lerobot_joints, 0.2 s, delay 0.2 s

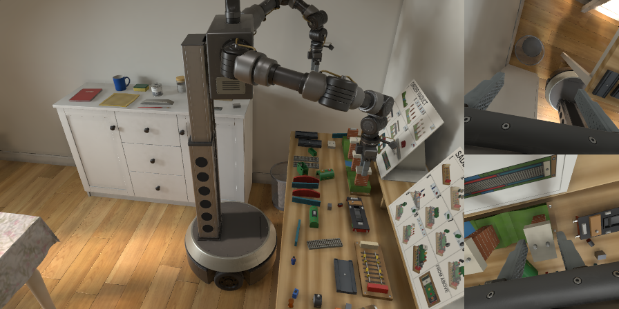R joints 83 32 -109 73 -67 1 -40, 583 -317 914, 0 0 -100, -13 -99 0, 46. L joints -56 131 32 106 -55 13 140, 482 440 1060, 0 0 -100, 0 -100 0, 110. Torso joints 855. Base. Camera 137 -1453 1716, -6 84 -54, 100 6 -3
{"right_j1.pos": 83.3, "right_j2.pos": 32.0, "right_j3.pos": -109.0, "right_j4.pos": 73.4, "right_j5.pos": -67.0, "right_j6.pos": 0.8, "right_j7.pos": -40.2, "right_grip.pos": 42, "left_j1.pos": -55.5, "left_j2.pos": 130.9, "left_j3.pos": 32.1, "left_j4.pos": 106.1, "left_j5.pos": -55.2, "left_j6.pos": 13.0, "left_j7.pos": 139.8, "left_grip.pos": 100, "t1.pos": 854.6, "forward.pos": 0.0, "left.pos": 0.0, "turn_left.pos": 0.0}

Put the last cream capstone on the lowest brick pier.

{"right_j1.pos": 86.3, "right_j2.pos": 32.2, "right_j3.pos": -107.1, "right_j4.pos": 78.6, "right_j5.pos": -70.8, "right_j6.pos": 0.5, "right_j7.pos": -35.6, "right_grip.pos": 42, "left_j1.pos": -55.5, "left_j2.pos": 130.8, "left_j3.pos": 32.0, "left_j4.pos": 106.1, "left_j5.pos": -55.2, "left_j6.pos": 13.0, "left_j7.pos": 139.7, "left_grip.pos": 100, "t1.pos": 854.6, "forward.pos": 0.0, "left.pos": 0.0, "turn_left.pos": 0.0}
